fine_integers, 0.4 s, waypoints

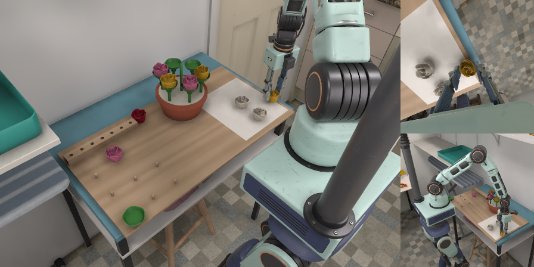R 362 -322 830, -1 0 -100, -22 -98 0, 41. Base. Camera -146 531 1586, 50 -49 -72, -67 -74 3
36214,-32203,83016,31191,-3452,-87,4070,0,0,0

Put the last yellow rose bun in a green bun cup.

44565,-23843,93153,30884,-5516,-130,3880,-4,-4,0
